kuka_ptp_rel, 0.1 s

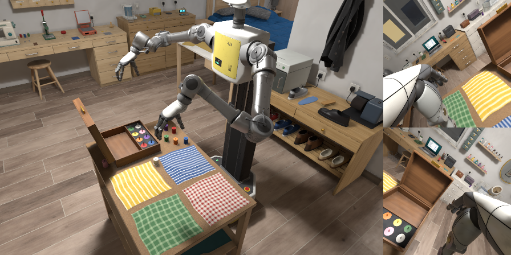R joints 24 70 -23 131 48 -80 54, 571 -359 379, 0 0 -100, 100 0 0, 104, tips 9 -10 133, 25 112 135, 7 113 135, -11 113 131. L joints 37 47 -28 124 36 -97 53, 625 252 380, 0 0 -100, -100 0 0, 104, tips 9 10 133, 25 -112 135, 6 -113 135, -11 -113 131. Torso joints 892. Base. Camera 1045 1047 1054, -45 -67 -59, -84 54 2

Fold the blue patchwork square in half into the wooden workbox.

R: PTP_REL {A1 -0.11, A2 -0.08, A3 -0.02, A4 -0.05, A5 -0.14, A6 0.06, A7 -0.04}
L: PTP_REL {A1 -0.05, A2 -0.03, A3 -0.07, A4 -0.03, A5 -0.10, A6 0.08, A7 0.00}
SET_torso({t1 -8.9})
